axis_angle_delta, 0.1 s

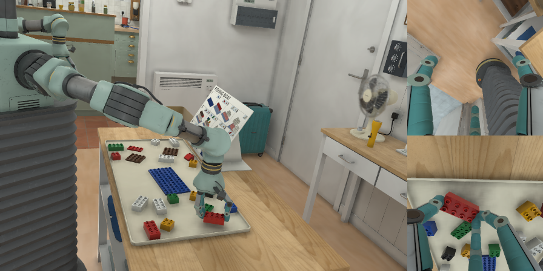R 290 -685 41, 0 1 -100, -53 84 1, 39, tips 0 -68 146, 5 5 147, -5 5 147. L 417 406 230, 0 0 -100, 71 -71 0, 142, tips 0 82 147, 71 -41 147, -71 -41 147. Base. Camera -472 -1247 648, 73 58 -35, 65 -75 12

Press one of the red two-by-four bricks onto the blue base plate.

right position: 1.3 3.6 2.2; rotation: 0.01 -0.03 -1.00 7.9; gripper: 4.4; thumb: 0.0 3.3 -0.1; index: -2.8 -1.9 -2.6; middle: 2.8 -1.9 -2.6
left position: 0.0 0.0 0.0; rotation: -0.96 0.29 0.00 0.1
base: 0.0 0.0 0.0
